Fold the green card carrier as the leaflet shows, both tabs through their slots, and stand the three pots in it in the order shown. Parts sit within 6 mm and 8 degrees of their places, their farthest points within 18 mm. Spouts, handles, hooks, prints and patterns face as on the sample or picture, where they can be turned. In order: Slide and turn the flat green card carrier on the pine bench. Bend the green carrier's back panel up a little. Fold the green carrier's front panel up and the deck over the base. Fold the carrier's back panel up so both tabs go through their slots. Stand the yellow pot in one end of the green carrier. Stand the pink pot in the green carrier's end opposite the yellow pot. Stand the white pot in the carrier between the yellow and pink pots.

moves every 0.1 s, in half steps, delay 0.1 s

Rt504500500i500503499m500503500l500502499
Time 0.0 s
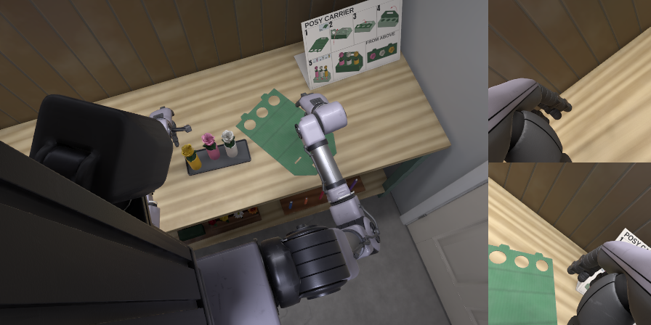C569 R531775389500600500472500596096t515488623i526605624m505606625r484606622l460602603e554738287 L417786389500600500529500404096t515512623i526395624m505394625r484394622l460398603e419733284

Rt517509501i501507497m500515496l499505497
Rt517518502i501506497
Rt518533502i501506497m500515495l499504497
Rt515534498i501506497m500514493l499504497
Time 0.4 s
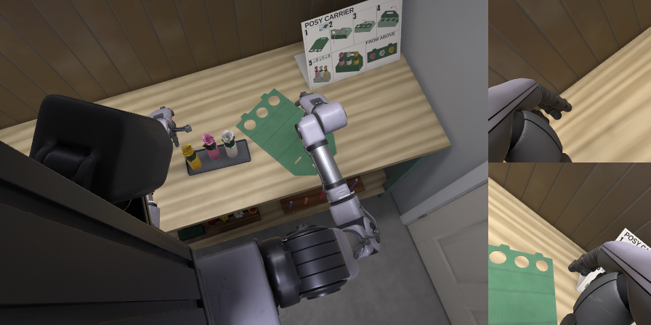C569 R531775389500600500472500596096t531500625i526609623m505620622r484606622l459606600e554738287 L417786389500600500529500404096t515512623i526395624m505394625r484394622l460398603e419733284

Rt513536492m500514493l499504497
Rt510535488i501506497m500514492
Rt506534484i501506497m500511494l499504497
Rt502531480i501506497m500508495l499504497
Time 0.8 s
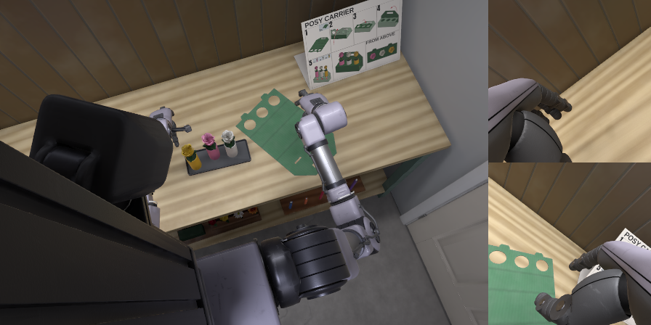C569 R531775389500600500472500596066t546543617i527612622m505637614r484606622l459609598e554738287 L417786389500600500529500404096t515512623i526395624m505394625r484394622l460398603e419733284

Rt500526481i501506497m500506496l499504497
Rt499520484i501506497m500505497l499504496
Rt501513490i501506497m500505497l499504496
Rt502507492i501506496m500504497l499504496
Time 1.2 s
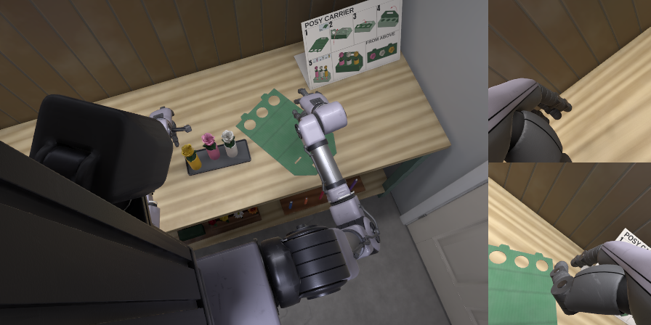C569 R531775389500600500472500596042t548575596i527618619m505645609r484606622l458613595e554738287 L417786389500600500529500404096t515512623i526395624m505394625r484394622l460398603e419733284

Rt503503494i501506496m500504497
Rt503502495m500504497 Lt507496501i500497499m500499500
Rt504502496i501506496l499504496 Lt537474501i501491496m500491499r500496499
Rt504502497i501506496m500503497 Lt558443487i503475486m500478495r499486495l499495497
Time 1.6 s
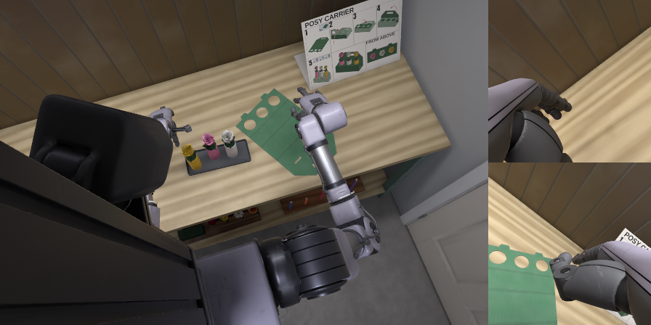C569 R531775389500600500472500596041t551580588i528622616m505650605r484606622l457615593e554738287 L417786389500600500529500404096t519510624i526393624m505393625r484394622l460398603e419733284

Rt504502496m500503497l499504496 Lt552417467i504468477m500461482r497472485l498490493
Rt504501496i501505496m500502498l499504496 Lt513410453i503471477m500464479r497469480l496483486
Rt504501496i501505496l499503496 Lt487435462i502482482m500480487l496483484
Rt503502496i501505496l499503496 Li501492491m500490491r499487488l498490489
